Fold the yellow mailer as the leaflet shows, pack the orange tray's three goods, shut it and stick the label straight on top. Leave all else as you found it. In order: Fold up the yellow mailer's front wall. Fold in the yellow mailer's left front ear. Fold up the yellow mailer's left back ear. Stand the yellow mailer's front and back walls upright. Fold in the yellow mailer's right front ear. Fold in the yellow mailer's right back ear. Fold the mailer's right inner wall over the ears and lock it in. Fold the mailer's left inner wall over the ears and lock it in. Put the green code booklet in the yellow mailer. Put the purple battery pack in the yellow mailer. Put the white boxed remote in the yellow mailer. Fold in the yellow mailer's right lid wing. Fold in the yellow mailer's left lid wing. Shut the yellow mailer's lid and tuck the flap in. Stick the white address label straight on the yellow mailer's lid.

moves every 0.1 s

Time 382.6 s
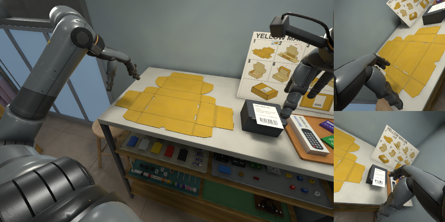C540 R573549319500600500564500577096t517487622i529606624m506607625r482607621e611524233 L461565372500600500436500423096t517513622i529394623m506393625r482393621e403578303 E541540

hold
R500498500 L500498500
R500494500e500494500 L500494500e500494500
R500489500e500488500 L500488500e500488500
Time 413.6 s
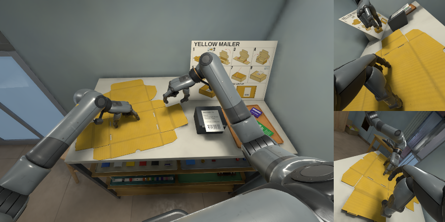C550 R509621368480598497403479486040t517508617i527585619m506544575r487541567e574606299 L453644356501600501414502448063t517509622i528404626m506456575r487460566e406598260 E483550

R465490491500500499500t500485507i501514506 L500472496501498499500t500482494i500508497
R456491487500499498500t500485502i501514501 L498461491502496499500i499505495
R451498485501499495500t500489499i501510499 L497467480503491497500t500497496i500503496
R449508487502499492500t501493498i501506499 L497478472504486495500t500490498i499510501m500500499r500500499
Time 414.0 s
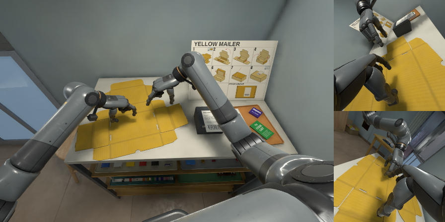C550 R492619362484599497403483485065t517491623i529603624m506544575r487541567e566606301 L453631352504600504419505442040t518491617i527413622m506456575r487460566e402597255 E483550

R450514489502498491500t500496499 L497484468504484495500t500500499i500501498m500500501r500500501
R453517490502498492500 L497486467504484495500t500497500i500503500m500501500r500501500
R463522492502498493500t500499500 L498487467505483494500t500492499i499510497m500500497r500500498
R475527494501499495500 L501489469504483495500t501482497i499520496m500500497r500500497
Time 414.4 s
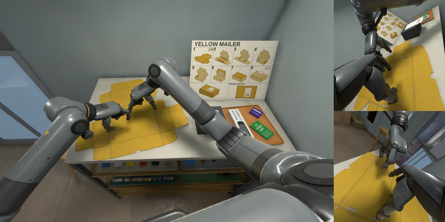C550 R472626358496600499402496482071t517487622i529605624m506544575r487541567e555604305 L453624338510599513436516424032t518486617i527420622m506456574r487460566e398603234 E483550

R488534496 L508494475503483497500t501485498i499515497m500500497r500500497
R497538499501500500500 L514500482502482498500t501493499i500506499m500500497r500500497
R502533501 L518506488500482499500t499511497i501488496m500500503r500500503e527522484
R502526501 L520509491499481500500t499516496i502484494
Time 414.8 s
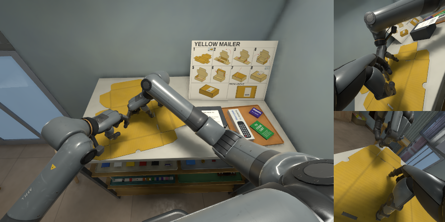C550 R469641357499600499402499481071t517487622i529605624m506544575r487541567e553606302 L458623329509598519459521411014t518474615i526432618m506456571r487460563e405610223 E483550

R501520500 L521509491500481500500t499516501i502484499
R500516499 L521509490500482500500t500510503
R501515499 L521510491500482500500
R502515500 L521512495499482501500t500502501
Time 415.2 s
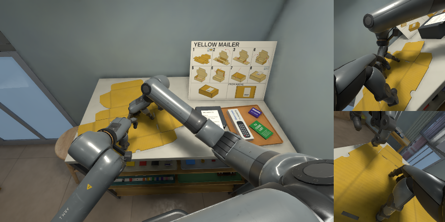C550 R468644359498600501402498482073t516485621i529605624m506544575r487541567e552607303 L467627325504598521486521403038t517491615i527416617m506456575r487460567e419619220 E483550

Rt501503501 L521518500499482501500
Rt501504501 L520525505500483500500
L516525508500487500500
Rt501505502 L511522510500492500500
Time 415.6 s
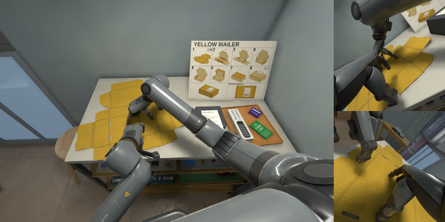C550 R468644358498600501402498482073t517485621i529605624m506544575r487541567e552607303 L475636325498598521510521403039t517491616i527416617m506456575r487460567e433623220 E483550

L505520508500496500500
Rt501505502 L500519506
Rt501506502 L498515505
L498512504
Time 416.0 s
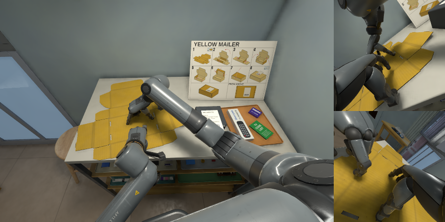C550 R468644358498600501402498482073t517485621i529605624m506544575r487541567e552607303 L477644327497598521513521403039t517491616i527416617m506456575r487460567e435623220 E483550

L498507507
Rt501506502 L497503510
Rt501506502 L496503511
Rt502507502 L496503512
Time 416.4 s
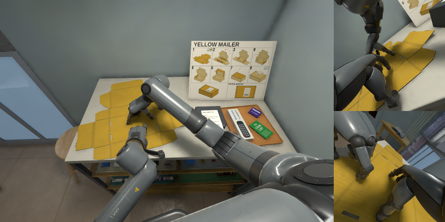C550 R468644359498600501402499482072t516486621i529606624m506544575r487541567e552607303 L476644330498598521513521403043t518495616i527416617m506456575r487460567e435623222 E483550

Lt499496500
Lt499493499
Lt499491499
Rt503508502 Lt499490499
Ri500499500 Lt499490498
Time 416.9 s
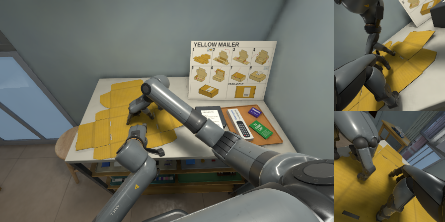C550 R468644359498600501402499482072t516486621i529606623m506544575r487541567e552607304 L476644331498598520513520403044t517496617i527416617m506456575r487460567e435624223 E483550

L496504508t499489497
Rt503508502 L496502508t499489497
Ri500498501 L497499508t499489497
Rt504505501i500497501 L497496507t499490497
